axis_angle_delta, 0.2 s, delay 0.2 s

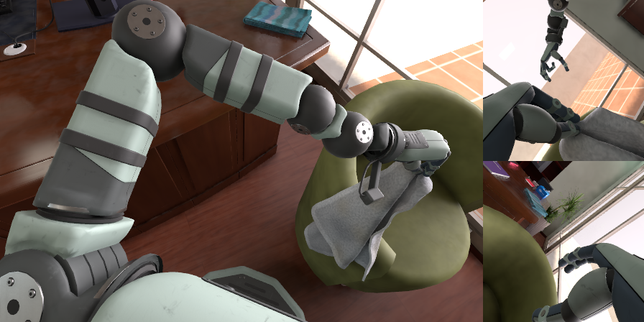R 563 -480 915, 30 23 -93, 74 55 38, 62, tips 13 2 105, 20 77 106, 6 77 105, -8 34 55. L 438 -216 864, 22 -49 -84, -32 78 -54, 0, tips 13 -33 106, 21 -42 106, 6 -43 106, -9 -36 47. Camera 119 21 1236, 50 19 -84, 35 -94 0

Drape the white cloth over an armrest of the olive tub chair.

right position: 0.0 0.0 0.0; gripper: 6.2; thumb: 0.0 0.0 0.0; index: 0.0 0.0 0.0; middle: 0.0 0.0 0.0; ring: 0.0 0.0 -0.1
left position: 5.2 -5.8 -2.8; rotation: -0.80 -0.35 0.48 13.2; gripper: 0.1; thumb: 0.5 -3.6 -2.0; index: -0.6 1.7 -0.8; middle: -0.3 1.6 -1.0; ring: 0.0 0.0 0.0
